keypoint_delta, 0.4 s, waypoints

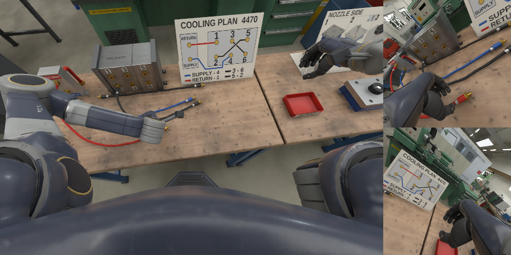R 357 337 347, 0 98 21, 1 -21 98, 26, tips 15 27 124, 21 67 125, 4 68 126, -12 68 121, -28 70 109. L -159 594 267, 0 100 0, 50 0 -86, 26, tips 15 -26 124, 21 -68 126, 4 -67 125, -12 -68 122, -28 -70 109. Base. Head 0 66. Camera 1520, 0 91 41, 100 0 0

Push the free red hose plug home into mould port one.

R500500500500501496500499505t500500501i500500500r500500500l500499500 L505541505504499495501500504t500500500i500500500m500501500r500500499l500500500 E500500
